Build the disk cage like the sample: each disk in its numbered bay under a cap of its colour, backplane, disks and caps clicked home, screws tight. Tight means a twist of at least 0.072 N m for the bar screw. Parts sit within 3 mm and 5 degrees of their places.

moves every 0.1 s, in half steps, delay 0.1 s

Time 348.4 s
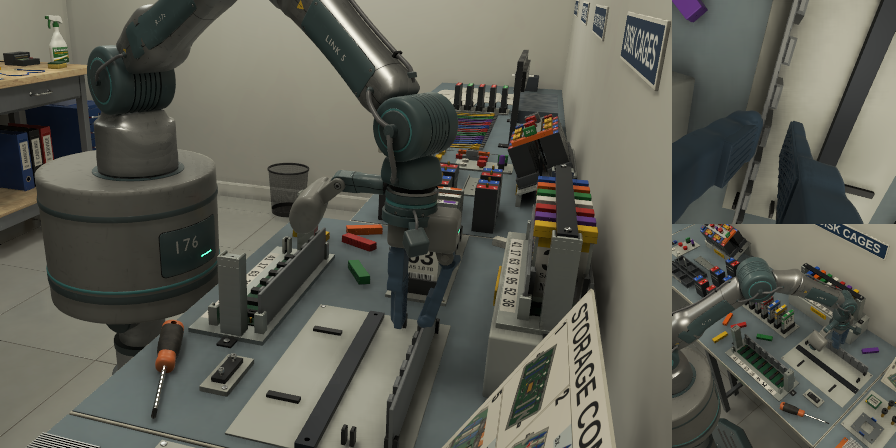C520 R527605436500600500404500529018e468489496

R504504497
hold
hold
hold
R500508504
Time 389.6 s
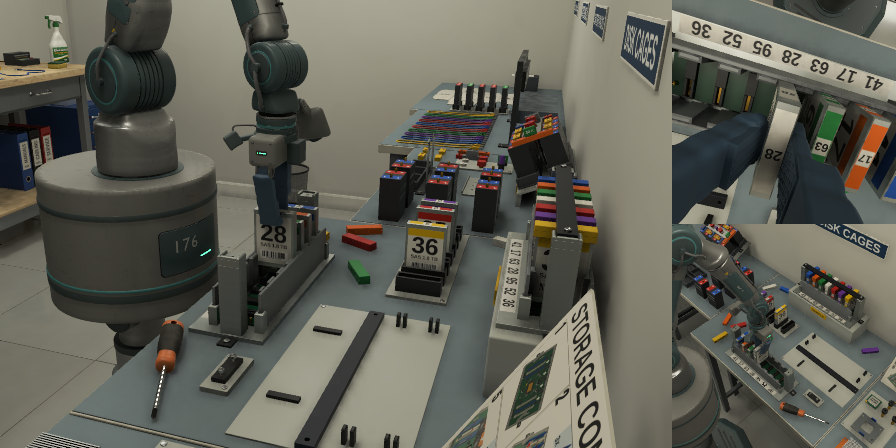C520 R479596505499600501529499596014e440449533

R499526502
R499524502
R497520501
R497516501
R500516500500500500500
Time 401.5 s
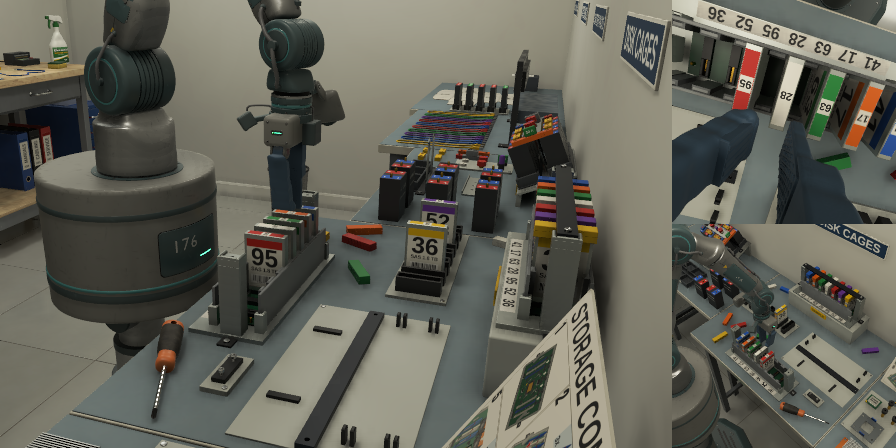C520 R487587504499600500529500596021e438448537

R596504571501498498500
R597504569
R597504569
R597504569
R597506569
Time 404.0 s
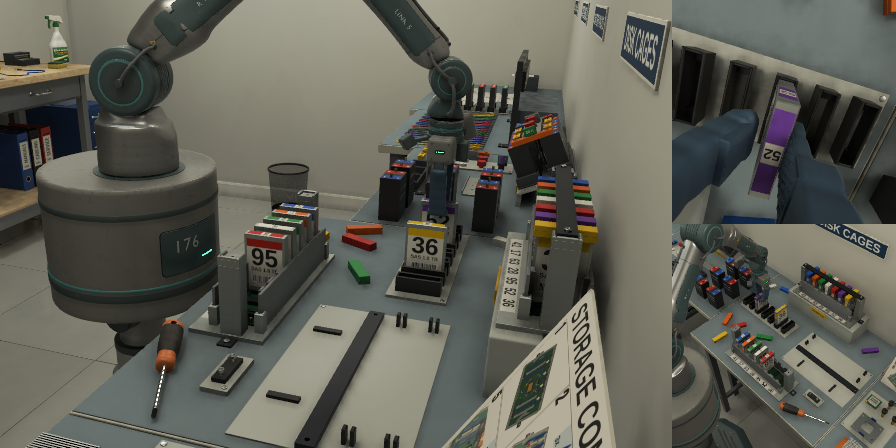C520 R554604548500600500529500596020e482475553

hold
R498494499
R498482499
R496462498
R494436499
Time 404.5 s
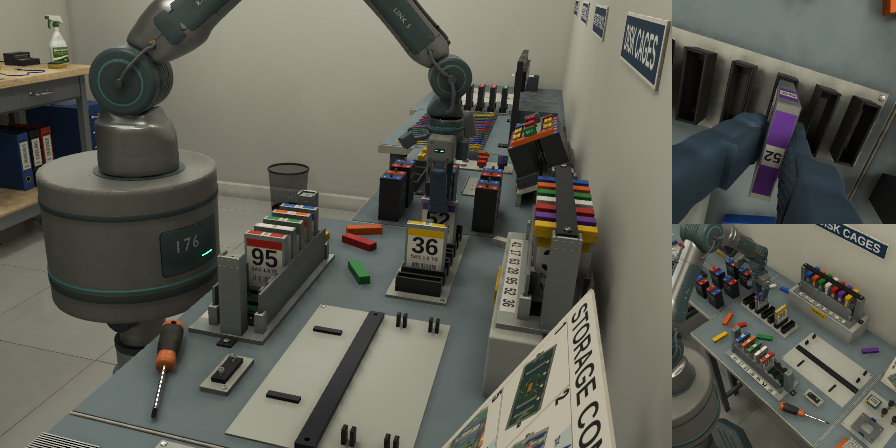C520 R554603548500600500529500596014e482474553

R488416494
R473416474
R452430454
R431446433
R420454420499500502500
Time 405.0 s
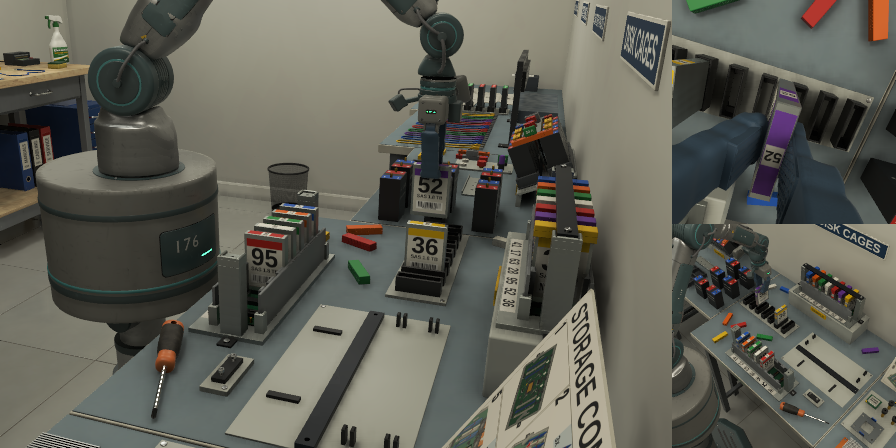C520 R547584541501600501529499596014e470463551

R414460414
R412464413
R408472409
R405480405
R402488403
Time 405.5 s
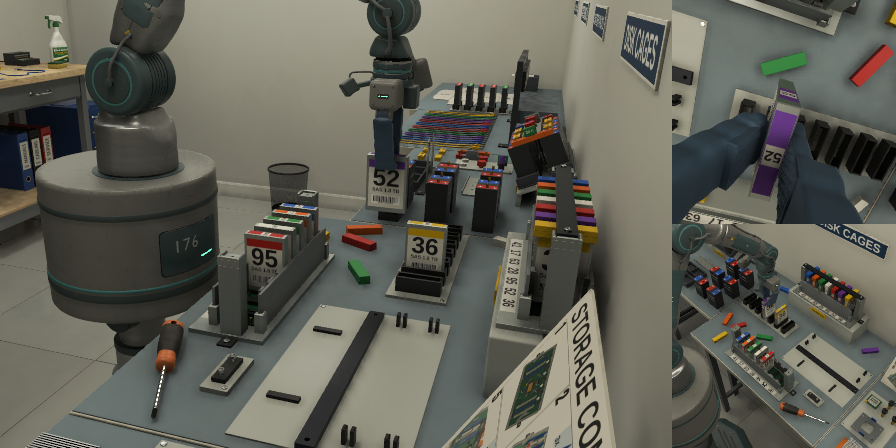C520 R523575518501600501529499596014e452453543

R399492400
R399494400
R400496402
R401506414
R401520430
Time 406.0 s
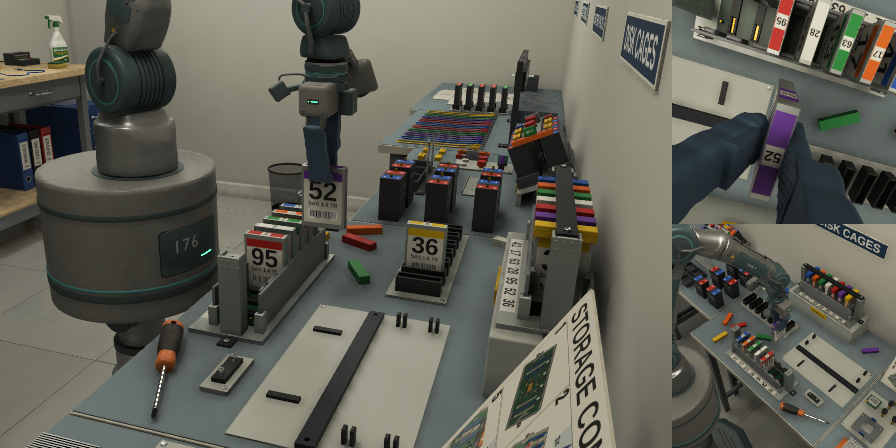C520 R497574492501600501529499596014e438448536

R401538461
R406548494
R430548509
R459538510
R483522507
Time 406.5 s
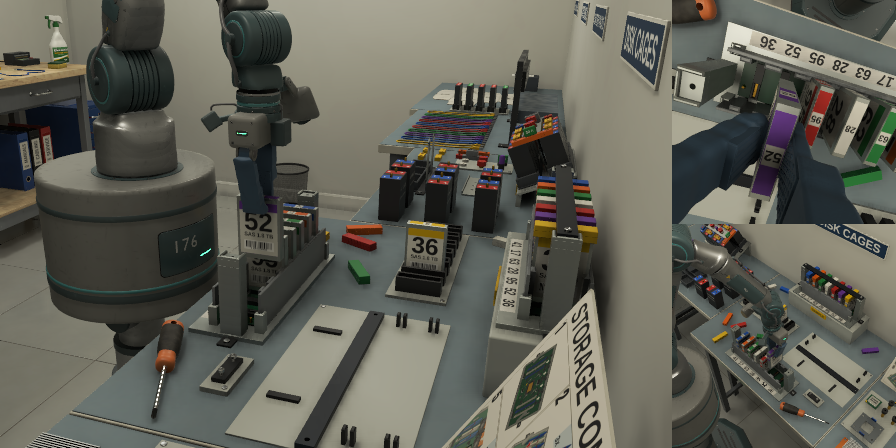C520 R474585486501600500529499596014e431447531

hold
hold
hold
hold
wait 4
R498502504
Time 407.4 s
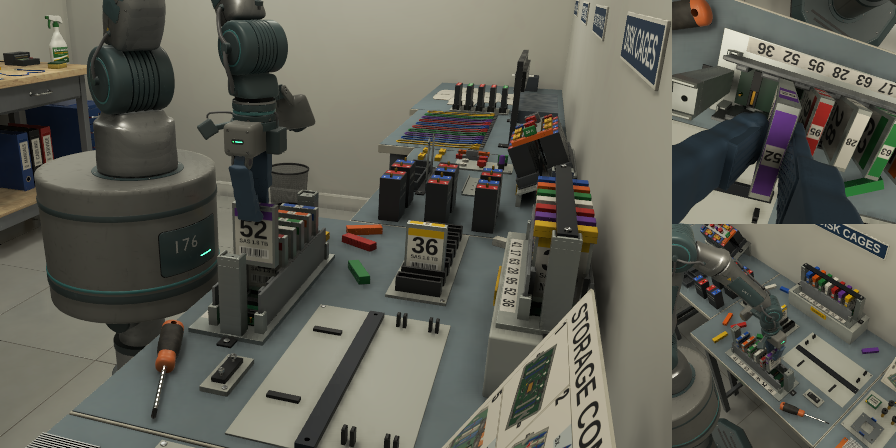C520 R473587486500600500529500596014e432448530

R500508504
R500516504
R498524504
R498528504
R499528502
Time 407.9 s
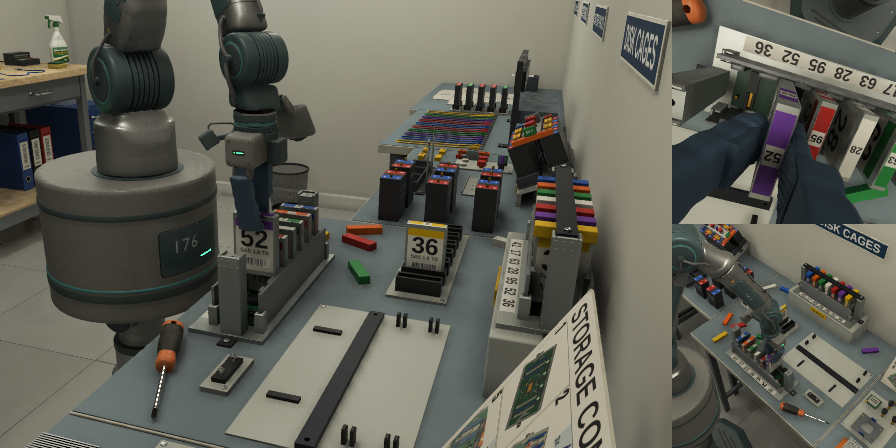C520 R473592487500600500529500596014e434449528

R499528502
R497528501
R497528501
R499526502
R498524504
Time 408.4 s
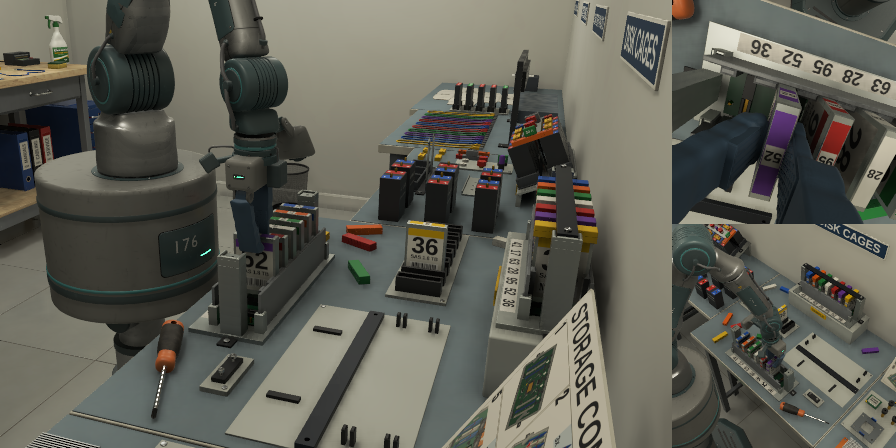C520 R473601487500600501529499596014e439453522

R499520502
R499516502
R498516504
R498510504
R498502504
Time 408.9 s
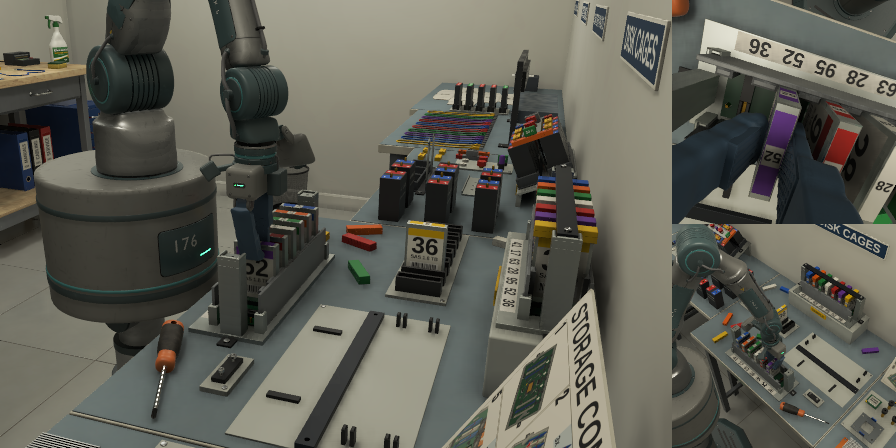C520 R473603487500600500529500596014e442454520

R498500504
hold
hold
R499496502500500500500
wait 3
R499498502500500500510
R499498502500500500507
hold
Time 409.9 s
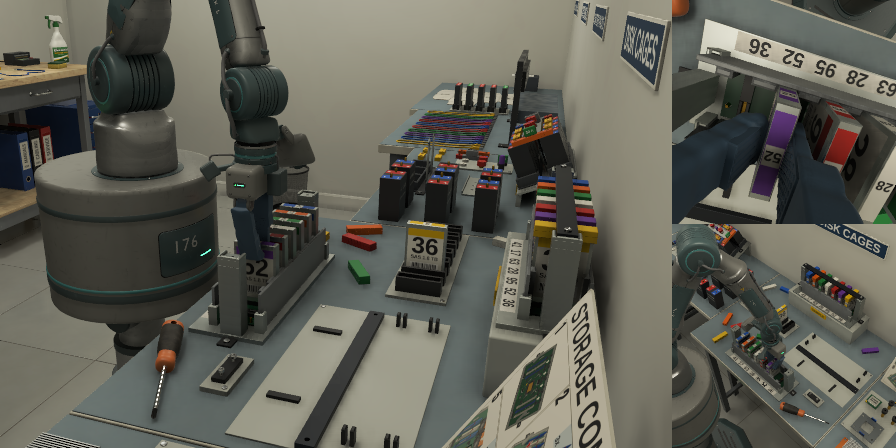C520 R473603487500600500529500596017e441454520

hold
R498496504
R498492504
R499480506
R499454506
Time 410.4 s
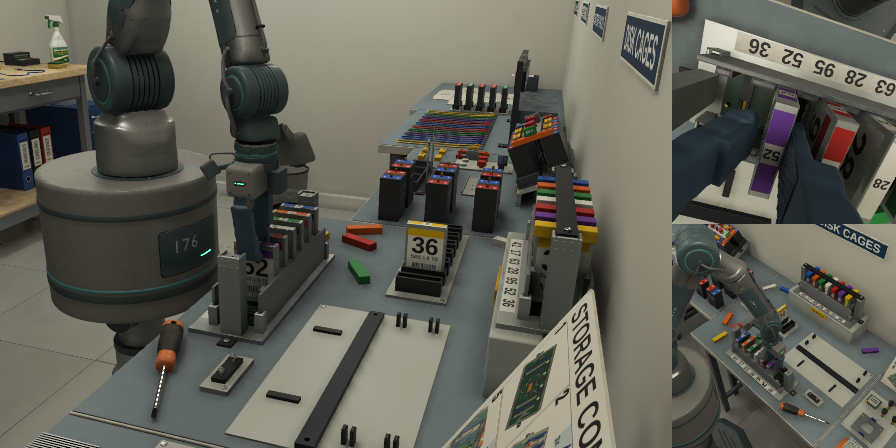C520 R473602487500600500529500596021e441454521

R503434506
R517430511
R539444520
R567470531
R591492538
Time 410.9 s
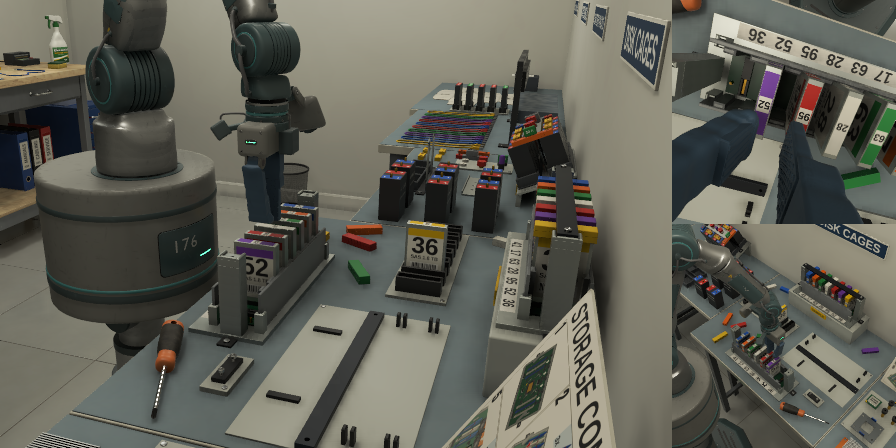C520 R479587490500600500529500596021e434448531

R601502544
R602504547
R602506547
R603506545
R604506543501500498500
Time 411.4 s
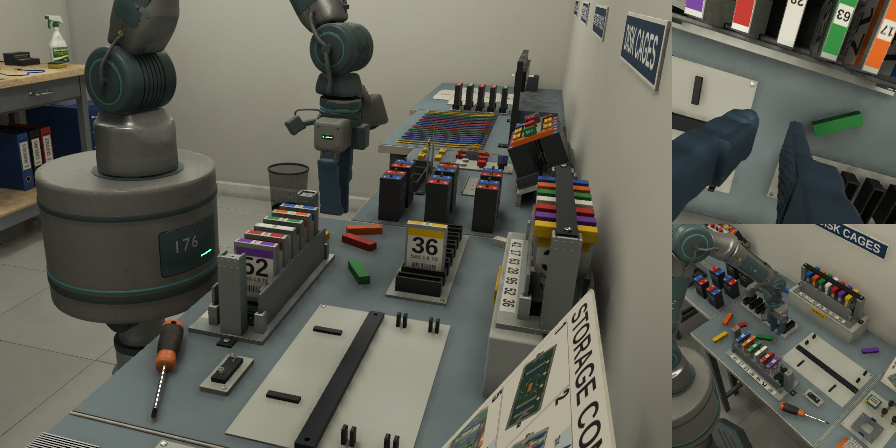C520 R507588501499600499529501596021e448453533

R603504545
R603504545
R601508544
R592512539
R572514531
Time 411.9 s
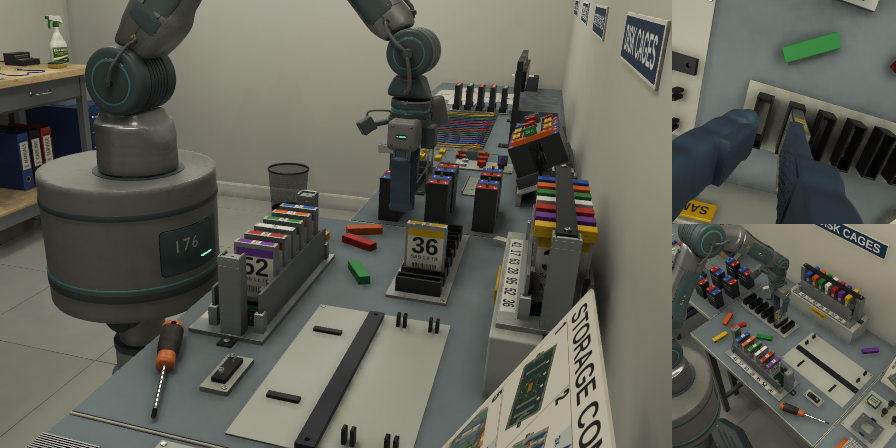C520 R535590513499600499529501596021e465462536

R544516519
R519512508
R506504501
R498500499
hold
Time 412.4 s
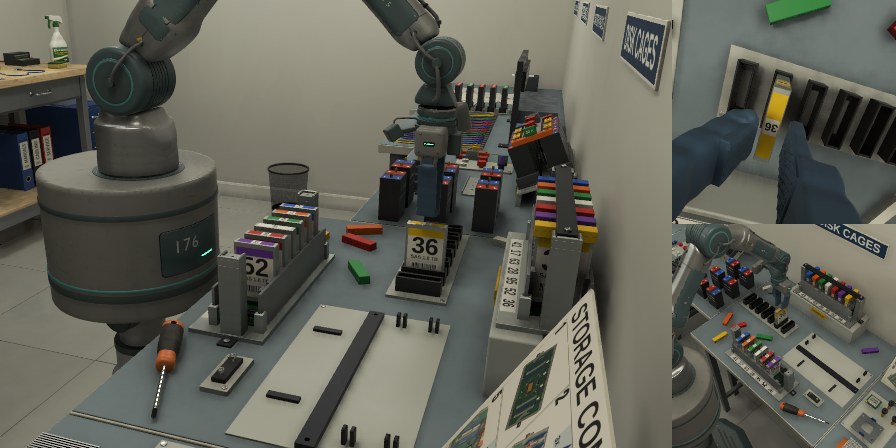C520 R544594516500600500529500596021e473468538

hold
hold
hold
R496496498
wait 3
R496508500
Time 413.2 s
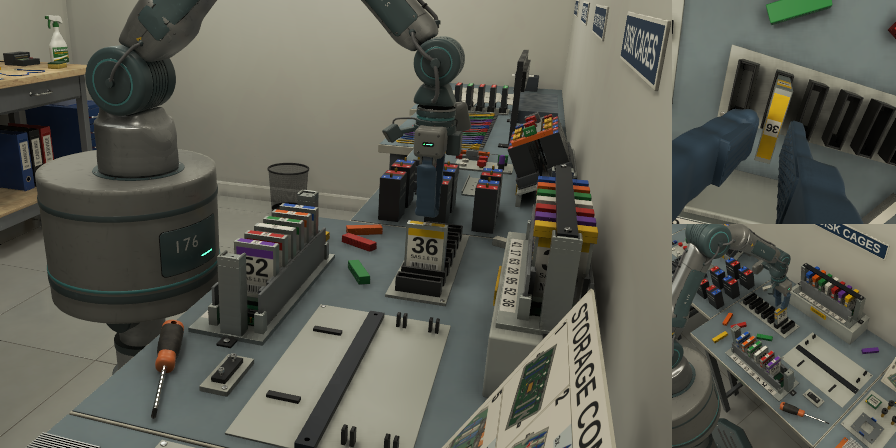C520 R544594516500600500529500596021e473468538

R496522500
R496536498
R499544497
R497536496
R497520496500500500479
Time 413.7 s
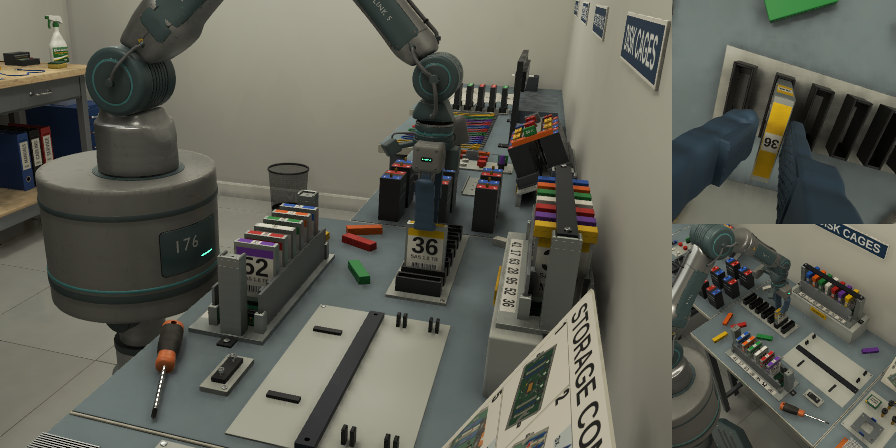C520 R544601516500600500529500596021e476471536

R495506497
hold
hold
hold
R498484499
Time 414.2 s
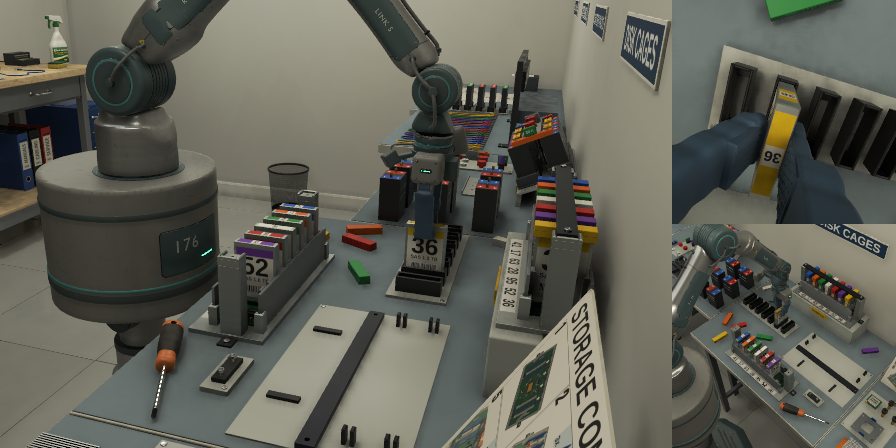C520 R543604516499600500529500596014e477473536

R496466498
R492442498
R484426492
R464426474
R439438457
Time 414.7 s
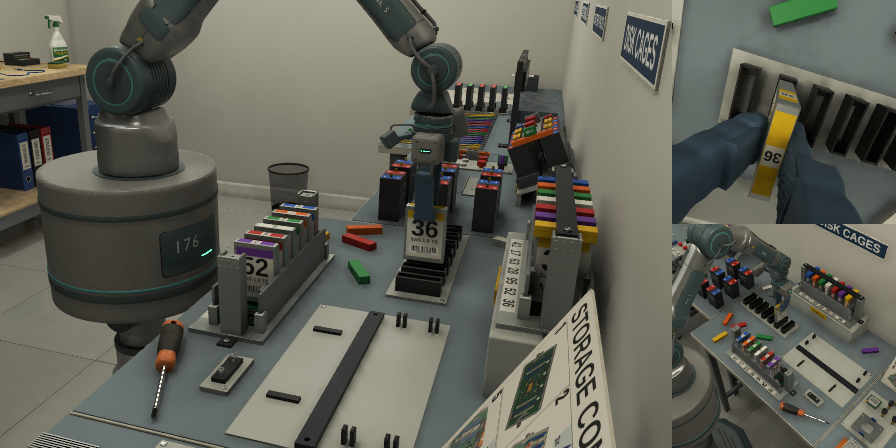C520 R542594515500600500529500596014e472467537

R414452439
R399462429
R393466424
R393466424
R393466424
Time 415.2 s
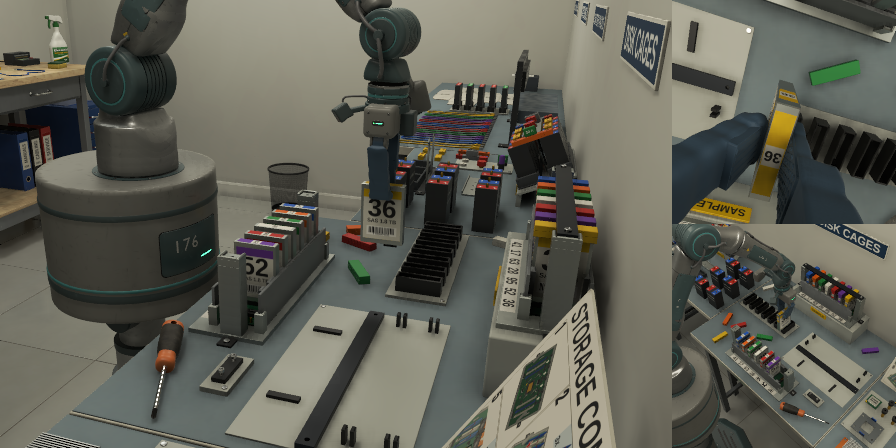C520 R520582499500600500529499596014e454456533

R393468424
R394474426
R396486432
R400506450
R402526471
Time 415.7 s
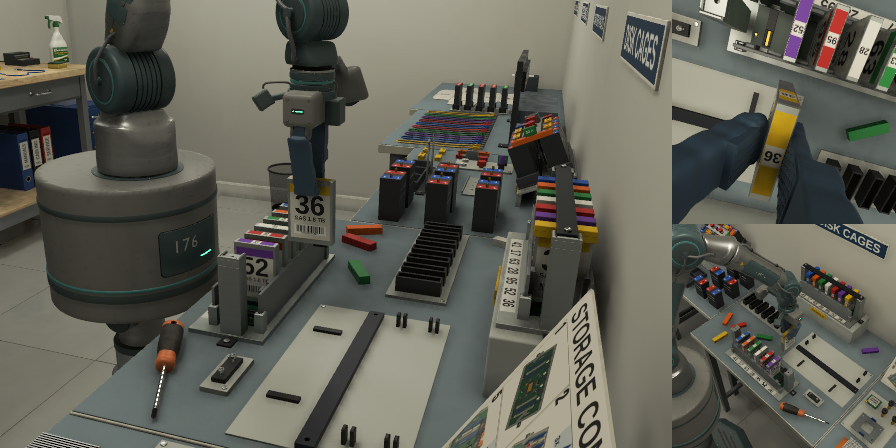C520 R492575479501600501529499596014e437449529

R412542495
R426546511
R451538515
R475526509
R491512504
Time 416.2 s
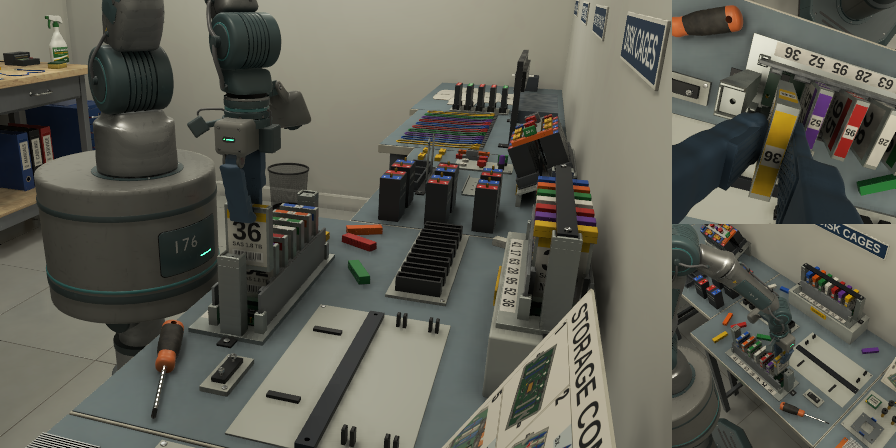C520 R471585477500600500529500596014e431448527

hold
hold
hold
hold
R500498504
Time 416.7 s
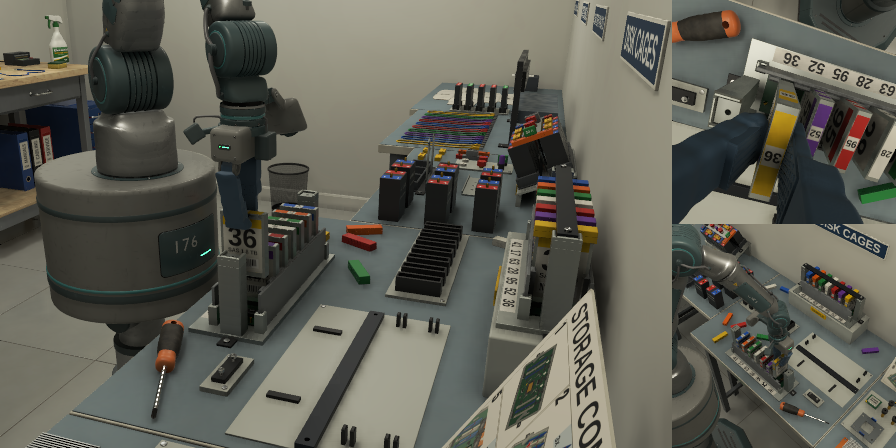C520 R470587477500600500529500596014e432449526

R502498505
hold
hold
hold
R499502502
R499508502
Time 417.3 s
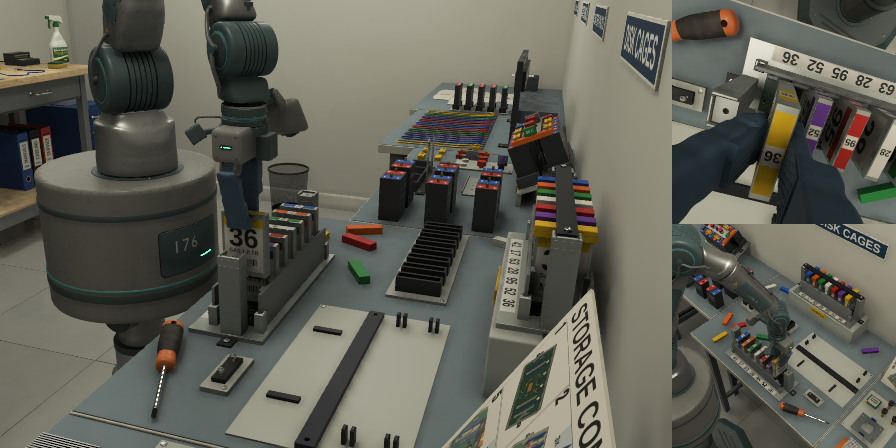C520 R470587478500600500529500596014e432449526

R498516504
R498524504
R499528502
R499528502
R499528502
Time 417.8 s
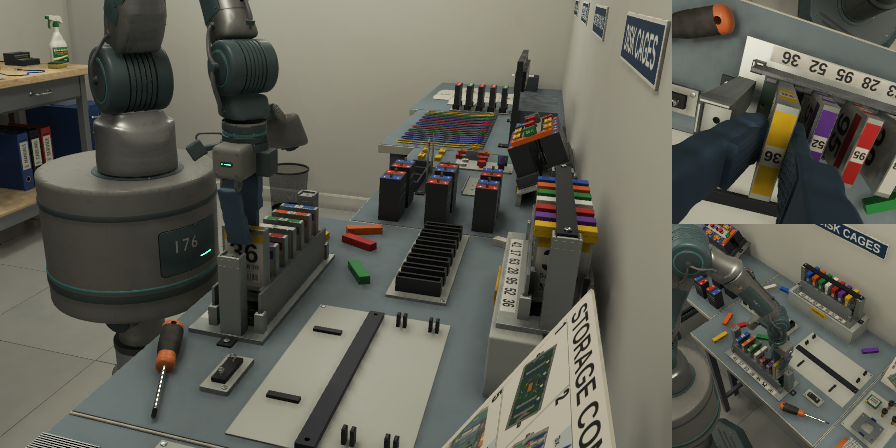C520 R470594478500600500529500596014e435451522

R499528502
R499528502
R499526502
R499522502
R499518502
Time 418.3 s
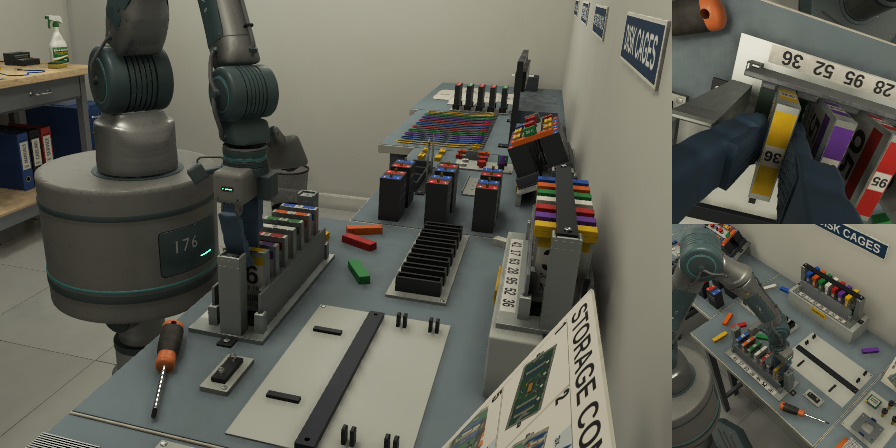C520 R470602478500600500529500596014e439455516

R499516502
R499516502
R499508502500500500500
R498502504
R498500504
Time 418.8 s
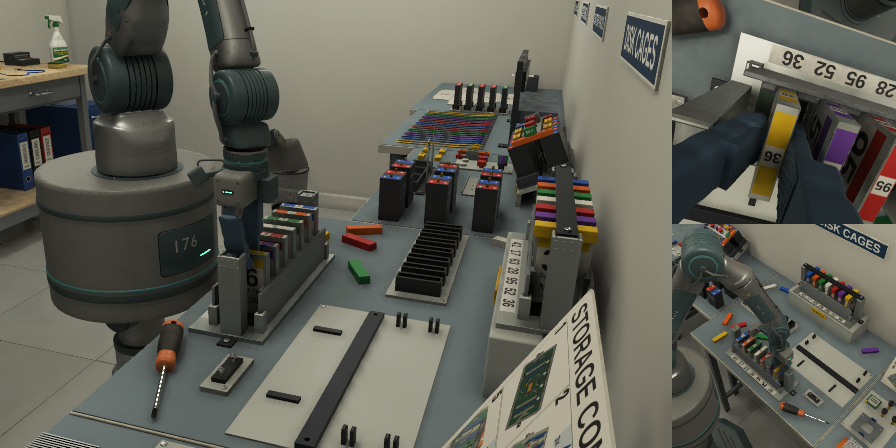C520 R470603478499600500529500596014e440456515

hold
hold
R499496502
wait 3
R499498502500500500510
R499498502500500500507
hold
R497498496
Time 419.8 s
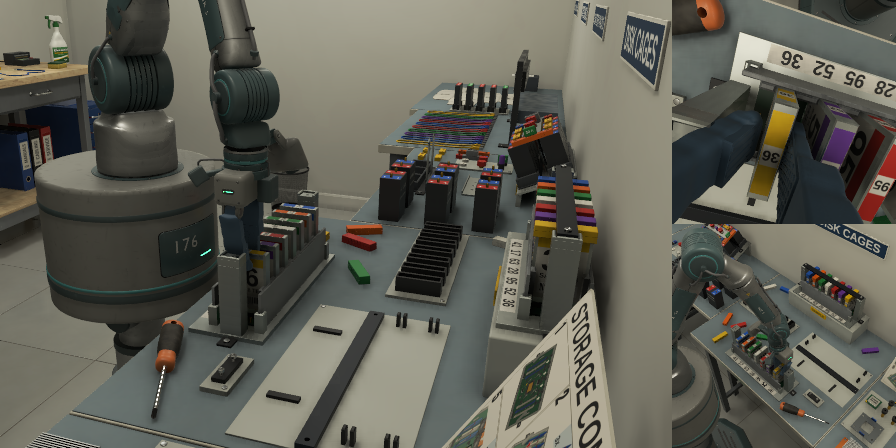C520 R470603478499600500529500596022e440456516

R496496500
R497494501
R497482501
R498456504
R499434506
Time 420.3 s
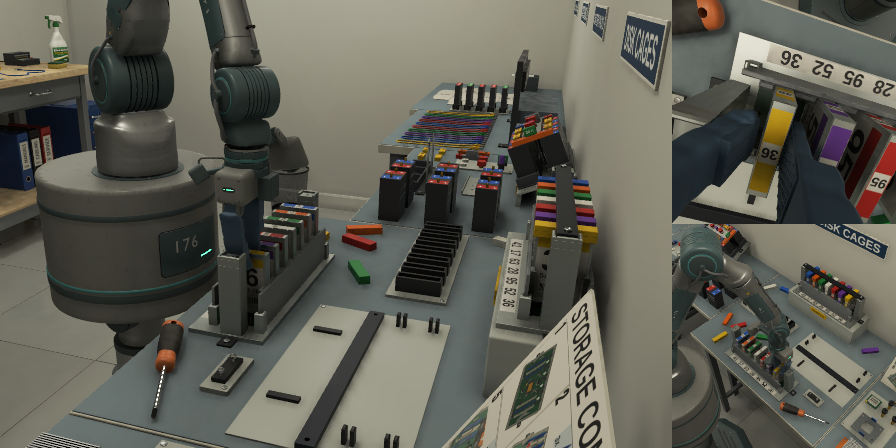C520 R470601478499600500529500596021e439455517

R503422511
R512428520500500500540
R531456541500500500540
R548488564502496501540
R564516581505490503540
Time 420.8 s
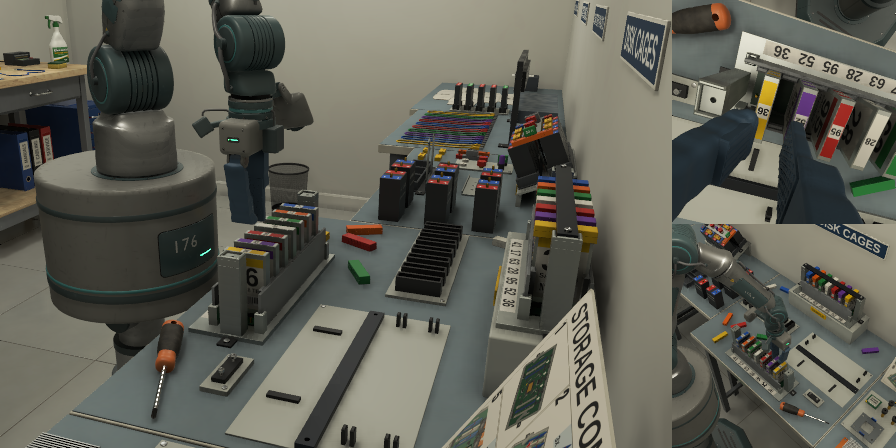C520 R473585482500600500529500596027e432448529

R570530591507482504533
R572538596512472504500
R570540595513466505500
R565548591515466506500
R561554586515468506500
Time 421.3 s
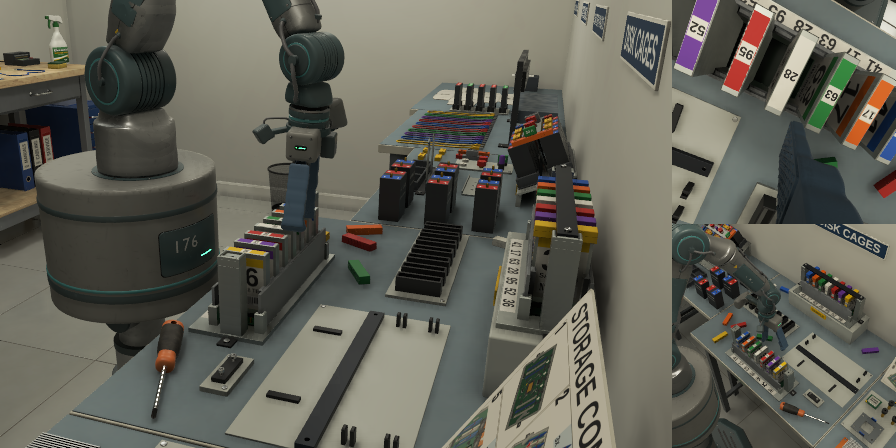C520 R492593506494600506510495599083e446452532

R559560581513470505500
R556562574512472504500
R549562566512474504500
R537554553509478505500
R521540533506486501500
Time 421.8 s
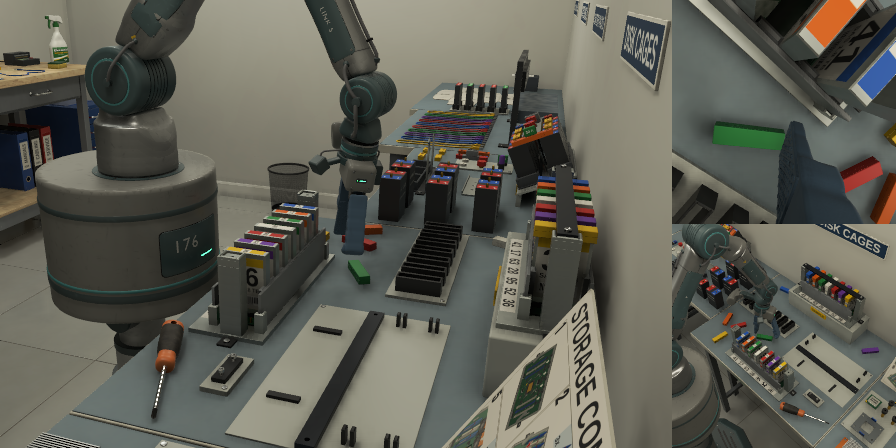C520 R508609526485598514483484597083e468465535

R510524516503494499500
hold
hold
hold
hold
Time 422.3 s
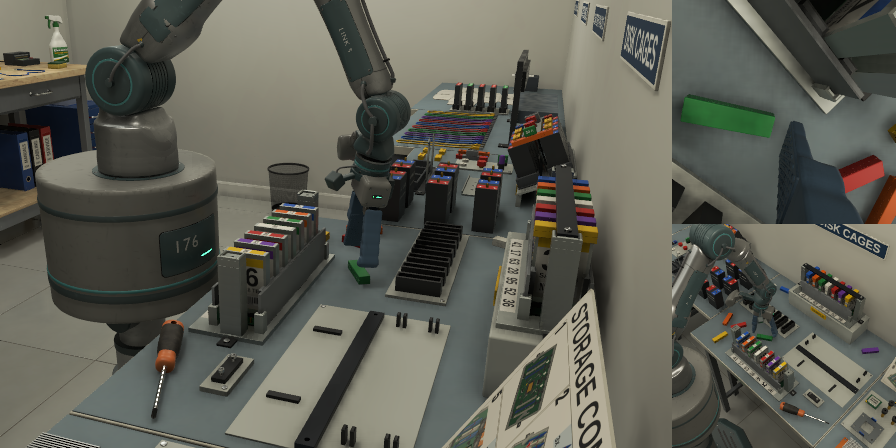C520 R512615531483597515477481595083e475470536

hold
R496500498
R495500497
R496498498
hold
hold
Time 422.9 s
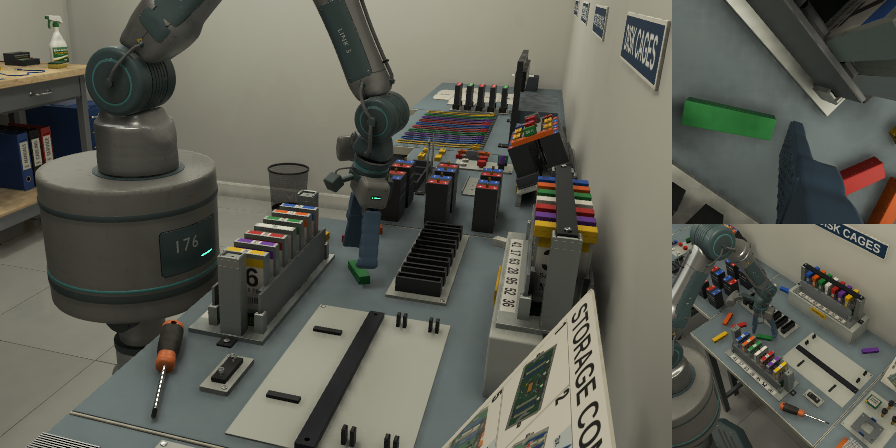C520 R511615531483597515477481595083e475470536

R498506499
R498516499503500499500
R497526501
R497532501
R497526501
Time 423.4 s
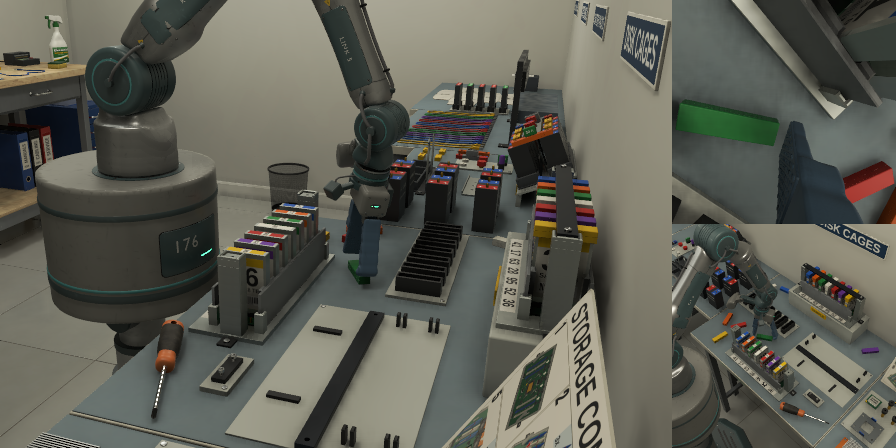C520 R511620531483597517477480595083e477472535

R498514499500500500460
R498504499500500500460
R498500499500500500460
R497498501500500500460
R497498501500500500490
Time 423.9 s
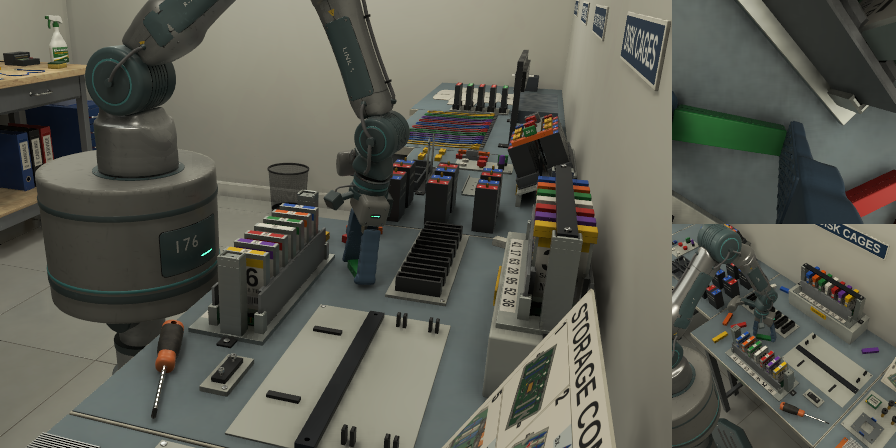C520 R511623531483597517477480595075e479475534

R498498499500500500490
R498496499500500500490
R494482499
R490460497
R479428493
R465400489500498500500
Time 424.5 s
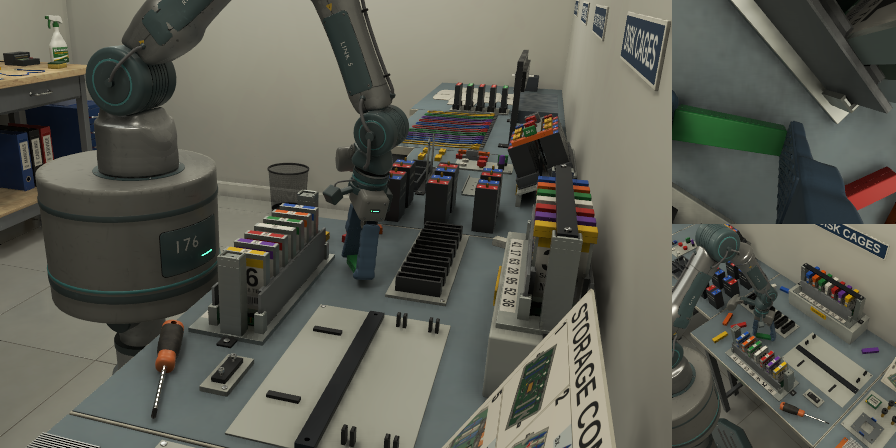C520 R511619530483597516477480595074e477472534

R456386484501494498500
R449390480500486500500
R434414475500464500500
R420440467498440499500
R408466461498420499500
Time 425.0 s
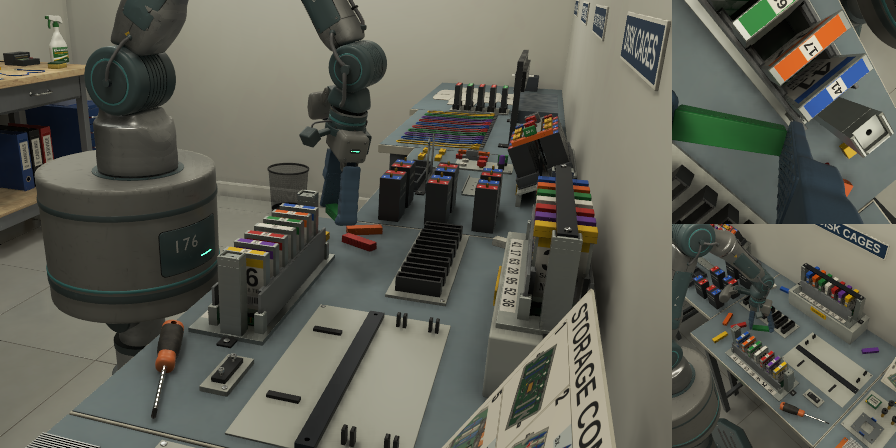C520 R499593526483598514464480591074e454454538

R401482460497410501500
R408496461497412505500
R420502467496424507500
R447508477497448505500
R470510489498472504500
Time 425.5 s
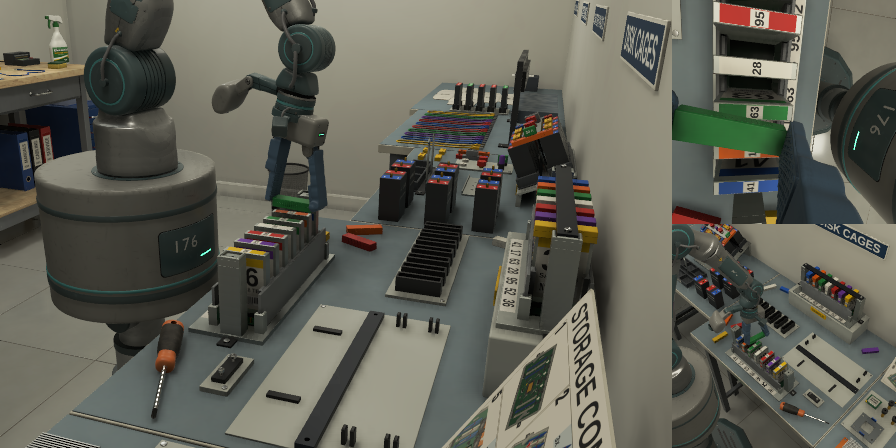C520 R475588516478598498411481542074e439447541

R488508496498488504500
R496502500
hold
hold
hold
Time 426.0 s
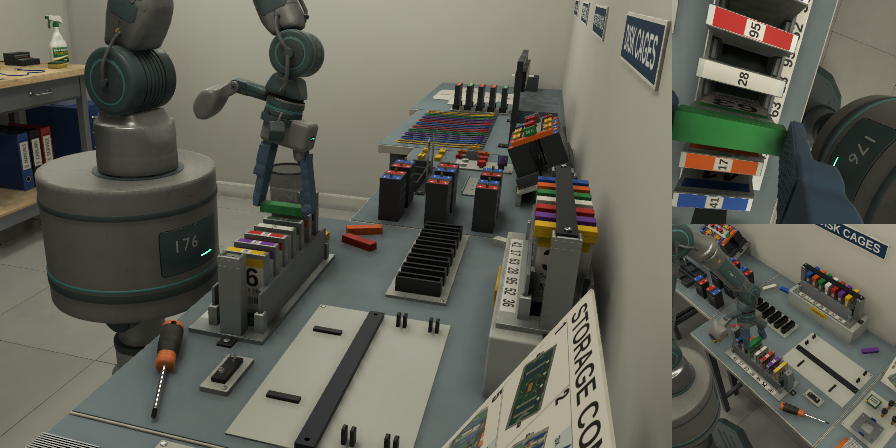C520 R472590514477597495407479530074e439447541

R500502500501500498500
R500506500504502497500
R498510499506502497500
R498516499505500496500
R499520502
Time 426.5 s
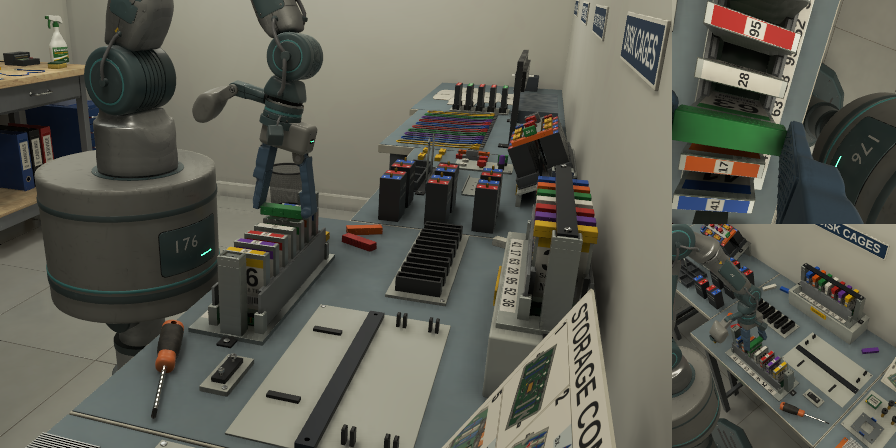C520 R472591514478598497407480530074e440448540

R499522502501500498500
R499520502
R498512499
R498506499
R498500499
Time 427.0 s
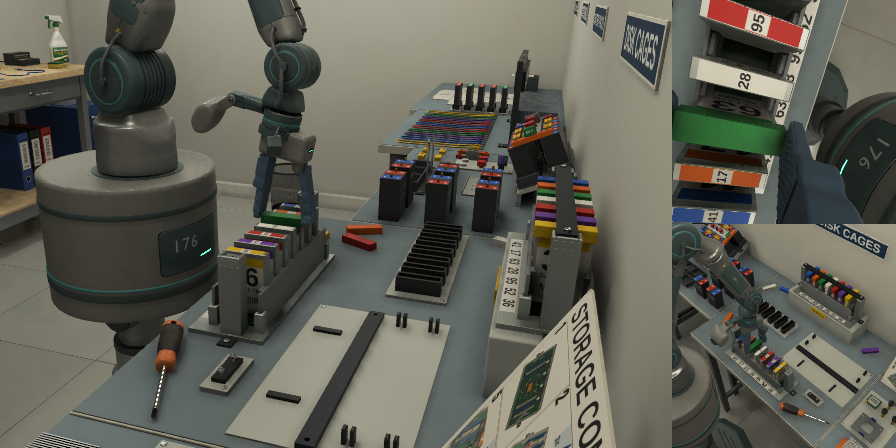C520 R472595514479598498406481530075e443449538

R498498499
hold
hold
R498498499500500500510
R498498499500500500509
hold
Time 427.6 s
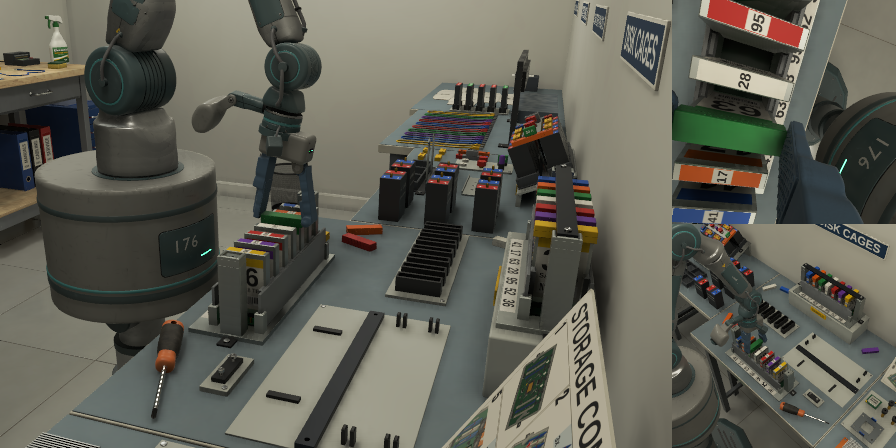C520 R472595514479598498407480530076e443449538

hold
R500494500
R497488501
R498474504501502498500
R498452508
